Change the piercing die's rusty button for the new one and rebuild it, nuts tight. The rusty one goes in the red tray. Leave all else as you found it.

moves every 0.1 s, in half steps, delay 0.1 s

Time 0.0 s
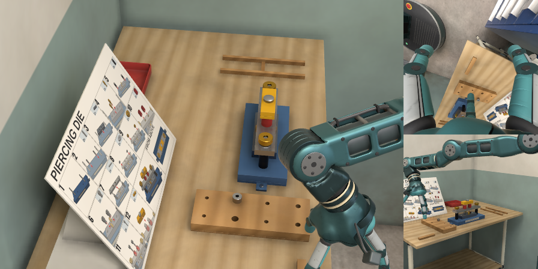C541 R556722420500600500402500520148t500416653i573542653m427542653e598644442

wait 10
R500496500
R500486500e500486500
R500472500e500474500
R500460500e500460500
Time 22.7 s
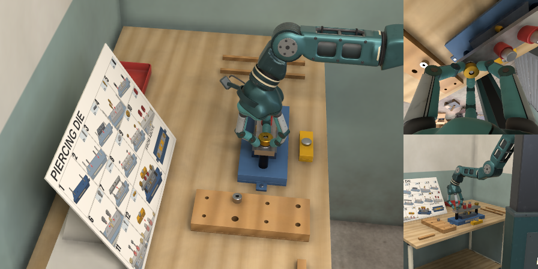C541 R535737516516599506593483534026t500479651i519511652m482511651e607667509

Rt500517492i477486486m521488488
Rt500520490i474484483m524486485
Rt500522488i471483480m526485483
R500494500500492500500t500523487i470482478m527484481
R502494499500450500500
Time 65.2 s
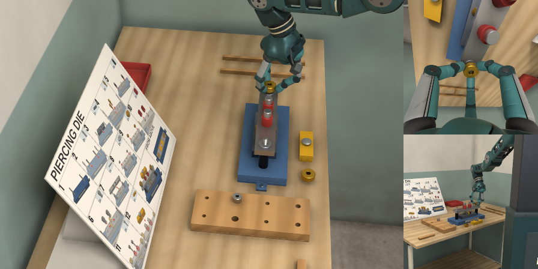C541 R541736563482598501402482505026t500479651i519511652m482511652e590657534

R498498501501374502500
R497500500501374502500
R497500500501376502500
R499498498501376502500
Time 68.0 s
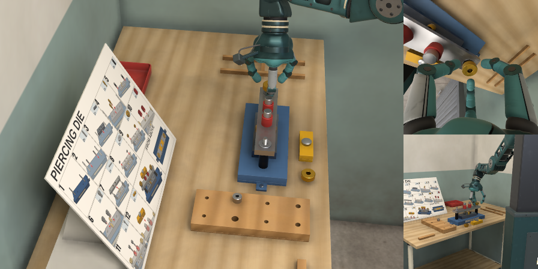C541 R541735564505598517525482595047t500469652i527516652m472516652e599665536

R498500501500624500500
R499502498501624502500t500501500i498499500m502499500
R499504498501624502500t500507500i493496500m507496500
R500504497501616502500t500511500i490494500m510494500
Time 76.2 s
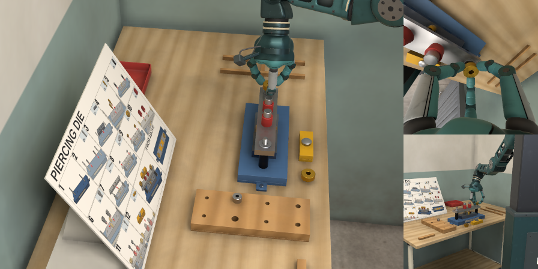C541 R541735563496598517482483597026t500478651i519511651m482510651e594659537

R503500500502376499500
R502500499502376499500
R500500500502374499500
R500500500500374500500
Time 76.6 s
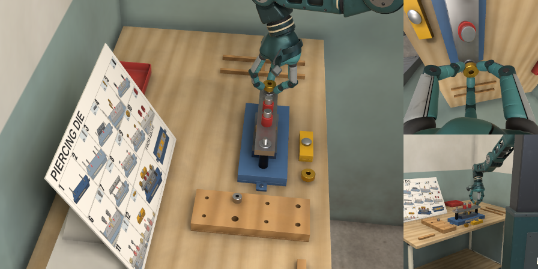C541 R541735563484598508414482547026t500479651i519511651m482511651e590656536

R500500500500376500500
R500500500502376499500
R498500501503376500500
R499500498501374502500t500512495i481490490m518491490
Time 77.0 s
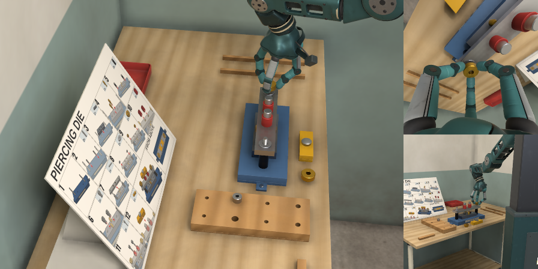C541 R541735563484598493409483463026t500479651i519511651m481511651e593661532

R499500498501374502500
R499502498501374502500i481491490m519491490
R499502498501374502500i482491490m519490490
R498500497501374502500t500509496i486493493m514493493
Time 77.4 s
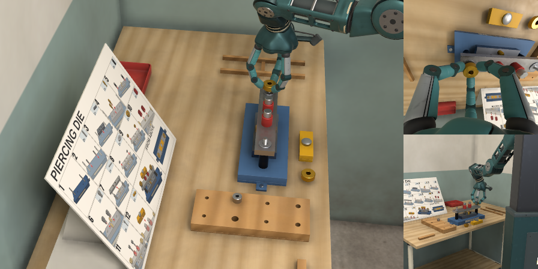C541 R541735564496598483472482406026t500478651i518511651m481511651e599668528

R498500497500374503500t500503499i495498498m505497498
R499500498500390503500t500499500i501500500m499500500
R500500500501474504500i501501500m499501500
R503498500501564504500t500499500i502501500m499501500
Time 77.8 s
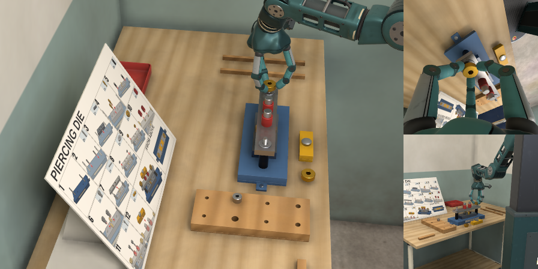C541 R541735564510598485547482414029t500476651i519511651m480512652e603672527

R501496502500614503500t500498500i502501500m499501500
R500496503500624500500t500495500i506504501m495503500
R500498503500626500500t500493500i506504501m494504500
R500498500500626500500t500495501
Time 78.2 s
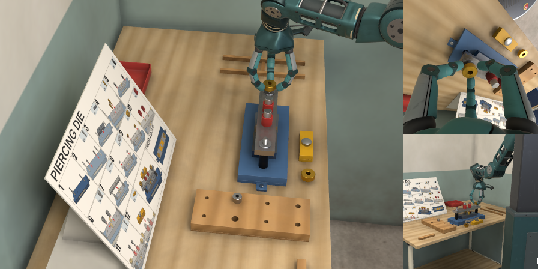C541 R541735563493598483462482409041t500471652i524514652m475514652e598667529

R500498500500624500500i503502501
R500498500500624500500i502501500
R502500499500624500500
R500498497499624498500
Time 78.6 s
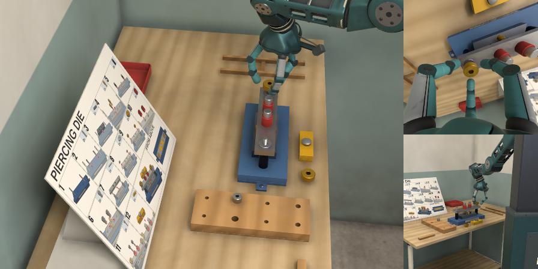C541 R541735564483598493409482462046t500468652i527515652m472516652e593660533

R499498498499624498500
R499498498499624498500
R500500500500624500500
R500500500500626500500
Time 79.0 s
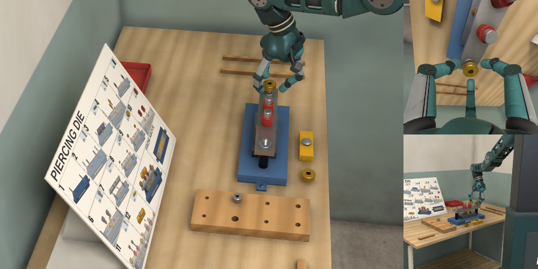C541 R541734563485598508413483547047t500468652i527516652m472516652e590655537

R499500498498626501500
R500500500498626501500
R498500501498624501500
R498500501500624500500
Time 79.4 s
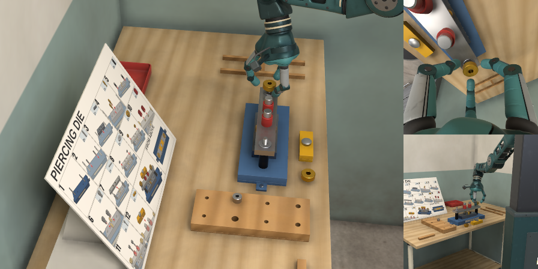C541 R541734563497598517483482597047t500468652i527516652m472516652e596661537

R498500501500624500500
R498502501500624500500
R500502500501624502500
R500502500501624502500t500503500i498499500m501499500
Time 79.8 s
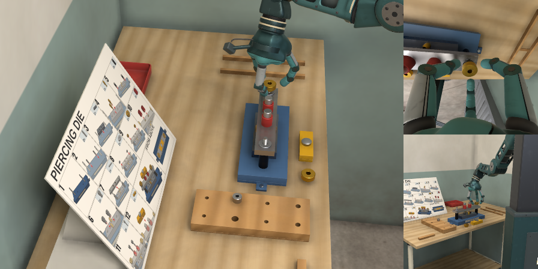C541 R541735564512598513564482575047t500468652i527516652m472516652e602668534

R499504498501624502500t500508500i493496500m506496500
R499504498501616502500t500512500i490494500m509495500
R499502498500576503500t500507500i491495500m510494500
Rt500499500i496498500m504498500
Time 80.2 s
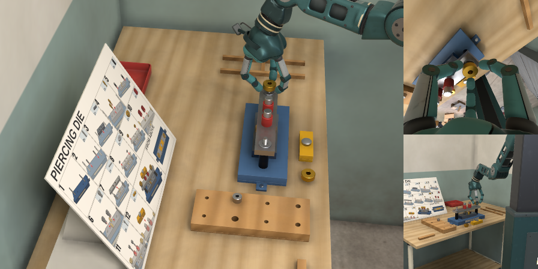C541 R541735563517598500598483502031t500477653i520512653m479512652e605673530

R502502499500504500500i500500499
Rt500509497i491495496m506496497
R500500497502492499500t500516495i484491492m514492493
R500500497502452499500t500519492i478487488m520488489
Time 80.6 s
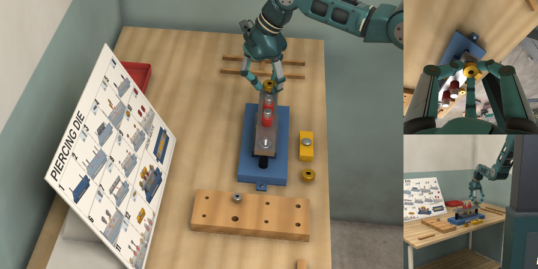C541 R541735563517599500599483498027t500478653i519511652m481511652e606673530

R502500496499410498500
R503500498499386498500
R503500498500380500500
R503498498500380500500
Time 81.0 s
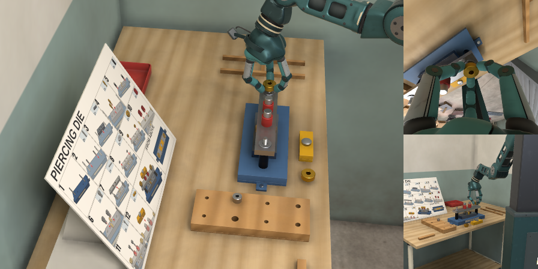C541 R541735563513598512574482565026t500479652i519511652m482510652e603669533

R504498499499382498500
R504500499499382498500
R503498500500380500500
R503498500500380500500
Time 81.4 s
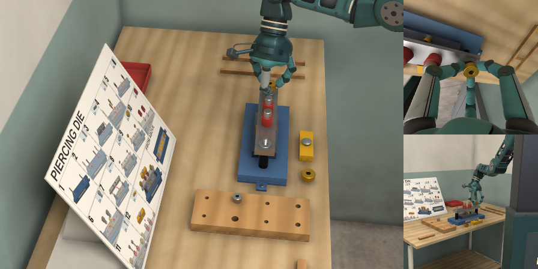C541 R541735563502598518511482598026t500479652i519511652m482511652e597663536

R503498500499380498500
R501498502500382497500
R501498502502382499500
R501498502500380500500i478489488m520490489
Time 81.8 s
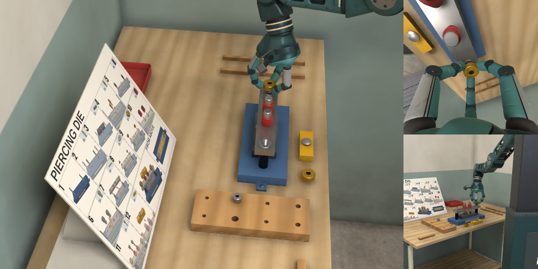C541 R541735563488598513433483572026t500479652i519511652m482511652e591656537

R500498500500380500500i478489488m520490489
R500500500500380500500i478489488m520490489
R498500501501380502500i478489488m520490489
R498498501501380502500i478489488m520491489
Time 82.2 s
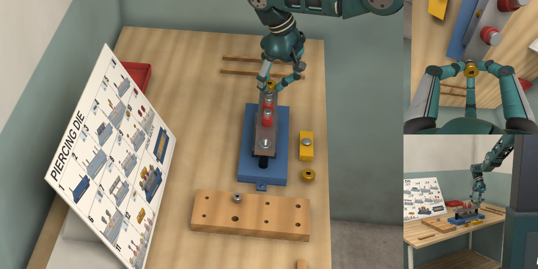C541 R541735563482598499402482497026t500479652i519511652m482511652e591658534

R497498500503382500500i478489488m520491489
R497500500503382500500i478489488m520491489
R497500500501380502500i478489488m520491489
R498498497501380502500i478489488m521491489
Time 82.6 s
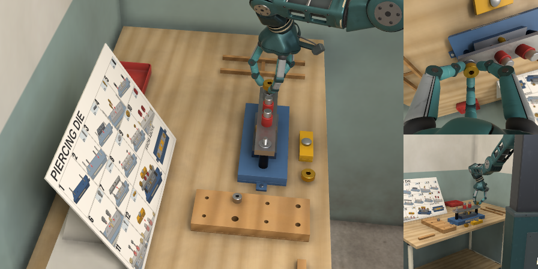C541 R541735564491598485446482418026t500479652i519511652m481511652e596665530

R498500497501380502500i477490488m520491489
R498500497498380501500i478490488m520491489
R499500496498378501500i478490488m521491489
R499500496500380503500i477490488m521491489
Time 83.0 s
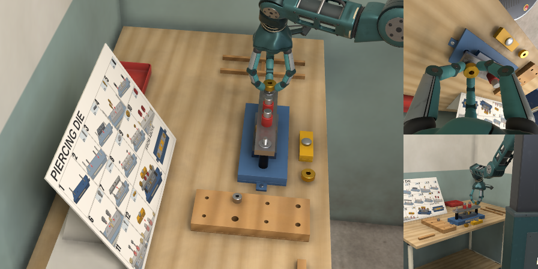C541 R541735564504598482516482403026t500479652i519511652m481511652e601671528

R499496496500388503500i477490488m520492489
R501476494500428503500i477490488m521492489
R502458496500472503500i477490488m521492489
R503466498i477491488m521492489
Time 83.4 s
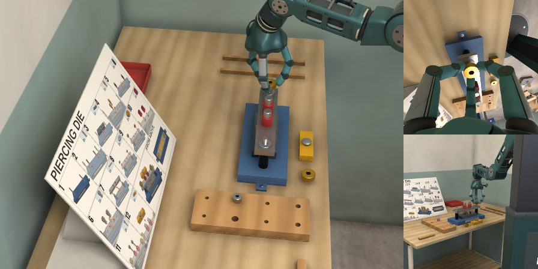C541 R541732563513598489571483432026t500480652i519511652m481511652e605673527

Rt500510496i483494492m516495493
R497498500t500511496i482494492m517495493
Rt500513494i479492490m519494491
R500498500500506500500t500516493i476491488m522492489
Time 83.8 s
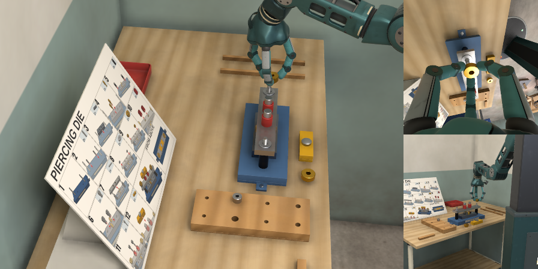C541 R541729563513599488571483432026t500479652i519511652m481511652e605673528

R516492498504540502500i476491488m522492489
R531488495511578505500i476491488m522492489
R541492495511602505500i476491488m522493489
R545500495509610506500t500515493i476492488m522493489
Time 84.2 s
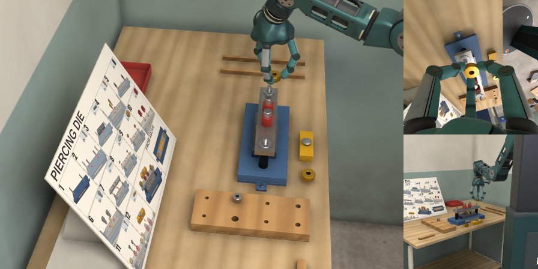C541 R545728563506599489543488410026t500480652i519511652m481511652e608677524

R548510498506614505500i476492488m522493489
R548520498502614503500i476492488m522493489
R548530498498614504500i476492488m522493489
R549538497495612506500i476492488m522493489
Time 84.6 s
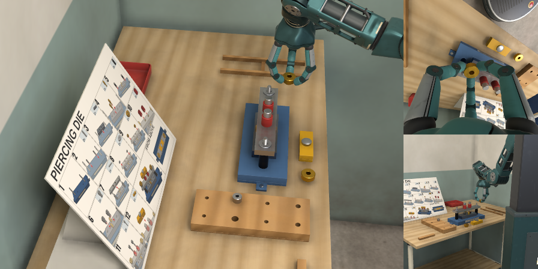C541 R554730562494600492465491407026t500480652i519511652m481511652e611679523

R550556498492612506500i476492488m523493489
R548574498489608505500i476492488m523493489
R538592498490586503500i476492488m523493489
R526600499490558500500i476492488m523493489
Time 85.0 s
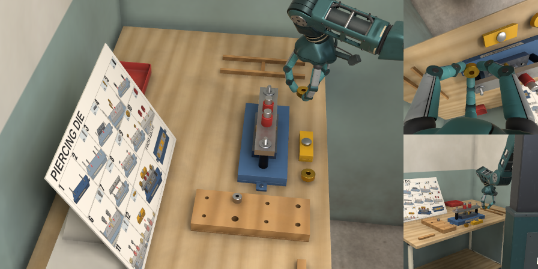C541 R565746562484599495408483464026t500480652i519511652m481511652e615680525

R512586499494530499500t500514494i476493488m523493489
R503560500497510500500t500511495i482493491m517494492
R500530500t500504499i493498498m506498498
R500508500500496500500t500499500i501500500m499500500
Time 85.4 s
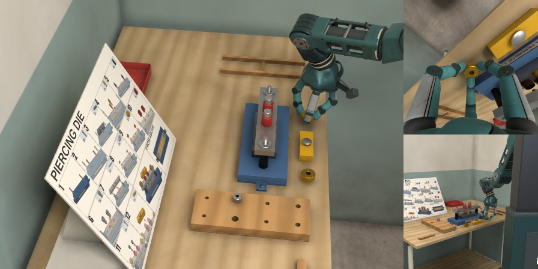C541 R566759562483598494404482477026t500480652i519511652m481511652e612677528

Rt500498500
Rt500498500i501501500m499501500
Rt500497500i501501500m499501500
Rt500493500i504502499m495503499
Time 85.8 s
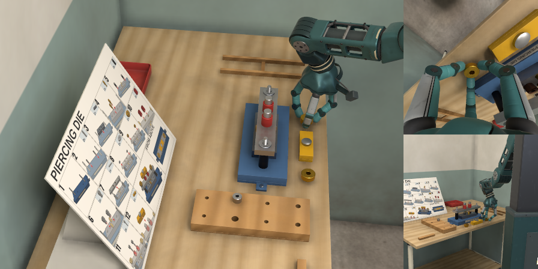C541 R566760561484598494405483475031t500478652i521512653m479512652e612677528

Rt500490500i505503499m494503500
Rt500490501m496502500
R500496500t500492501
R500474500502504503500t500487501i506503500m495503500
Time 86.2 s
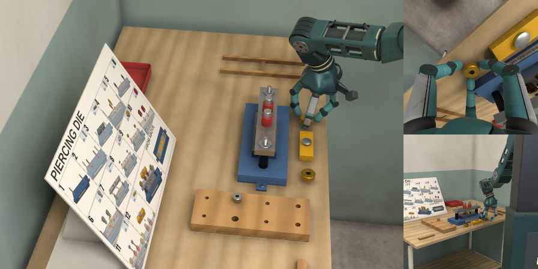C541 R566759561484598494405483475043t500470652i526515652m474515652e612677528

R502450499505508511500t500484500i510506500m490506500
R503444498513520525500t500486500i514508500m486508500
R504446495518532539500t500488500i515509500m484509500
R503440490513554552500t500487500i516509500m484509500
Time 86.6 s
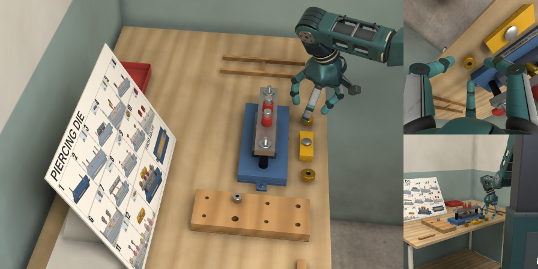C541 R566750562472596503405473483072t500453652i537521652m463521652e624685521

R497430490501572560500t500489500i513507500m487508500
R491430487483584559500
R485434486466588552500t500497500
R481440484447590540500
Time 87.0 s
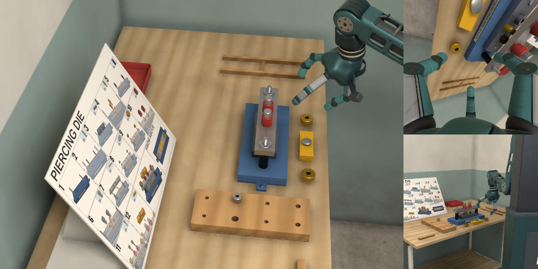C541 R564736560444579524427439531102t500441652i551530652m449530652e637690514

R480448482437586533500
R478454483434586528500
R477460482433586526500
R476464480431586524500
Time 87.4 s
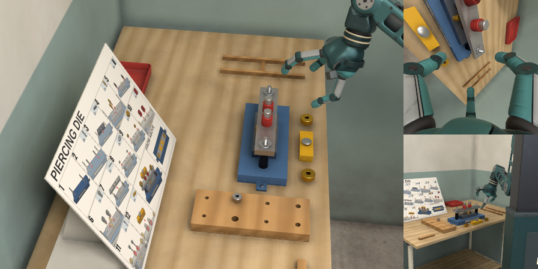C541 R560725556443577527478454586103t500440652i552530652m448530652e638690515

R476468480432586522500
R475474479432588519500
R475478479434588515500
R474480477435590512500
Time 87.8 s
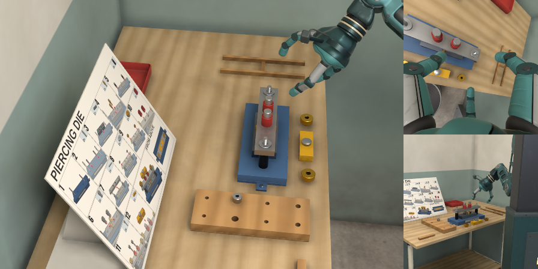C541 R555719552447582523542501591103t500440652i552530652m448530652e641690512

R473480475437592508500
R471484474442592502500
R470486475446588497500
R467490474453584489500
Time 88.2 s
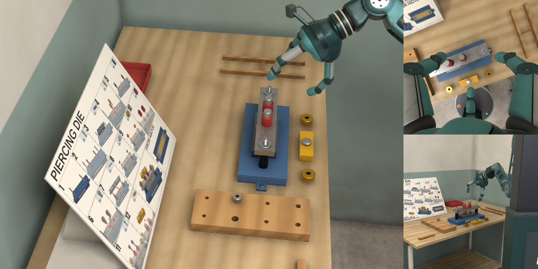C541 R549716547458589518586532539103t500440652i552530652m448530652e641690510

R463492472458576479500
R459502470466552456500
R460510475471524435500
R474506484481506450500
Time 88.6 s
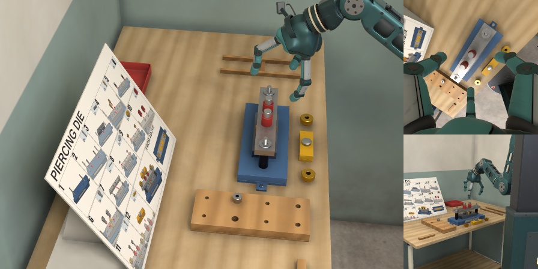C541 R542716541486599505598514489103t500440652i552530652m448530652e620685515

R490500493494500477500
hold
hold
hold
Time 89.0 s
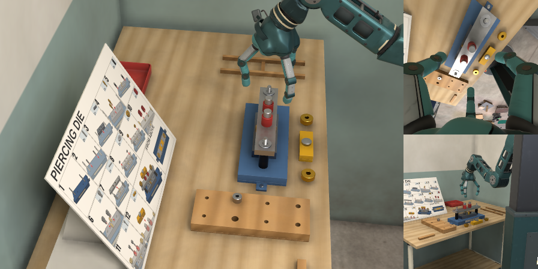C541 R541716539503600500599497488103t500440652i552530652m448530652e614682516

hold
R497502502
R497502502
hold
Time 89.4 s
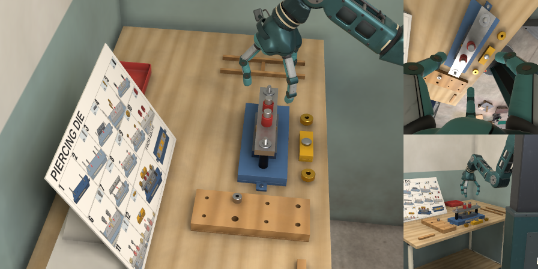C541 R540716539503600500599497488103t500440652i552530652m448530652e615682517

hold
hold
R500508500e498508501
R498524501e498522501
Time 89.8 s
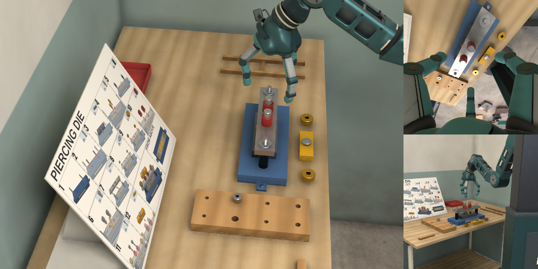C541 R541716539503600500599497488103t500440652i552530652m448530652e614682517

R500542500e500538500
R500552500e503544500
R502554499e503544500
R500546500e500542500
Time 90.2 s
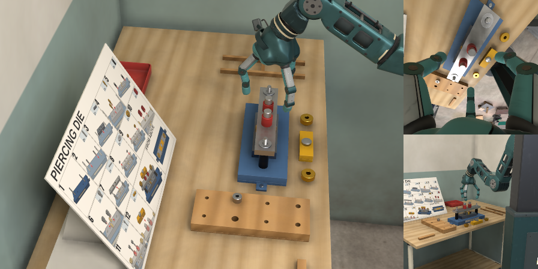C541 R541725540503600500599497488103t500440652i552530652m448530652e615691516

R500542500e498542501
R500538500e498542501
R500530500e497540502
Re497526502
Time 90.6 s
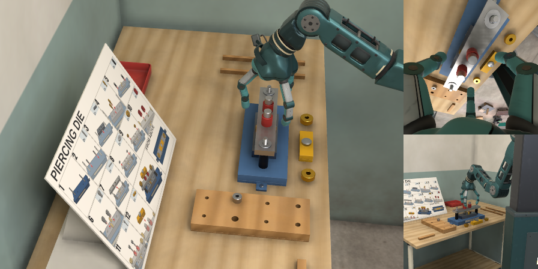C541 R541734539503600500599497488103t500440652i552530652m448530652e615699516

hold
hold
hold
hold
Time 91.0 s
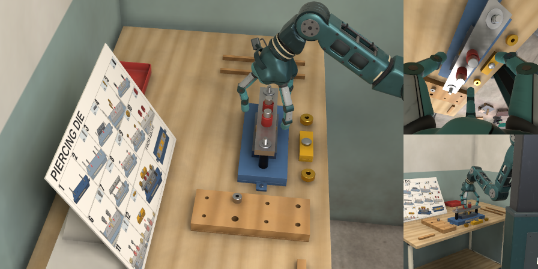C541 R541735539503600500599497488103t500440652i552530652m448530652e614700517

R500520500499500498500
R500540500
R502550499
R502546499
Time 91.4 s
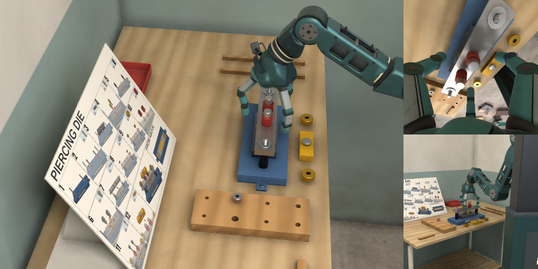C541 R541740539504600500599496488103t500440652i552530652m448530652e616701516

R502528499
R500510500
R500500500498500501500
R500500500t500504500i497498500m503498500
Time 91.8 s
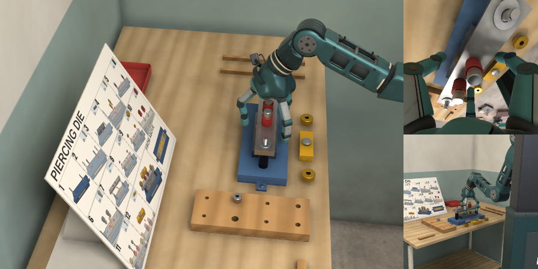C541 R541745539503600500599496488103t500440652i552530652m448530652e617702516

Rt500510500i492496500m507496500
Rt500513500i489494500m511494500
Rt500509500i489494500m511494500
Rt500507500i489494500m510494500
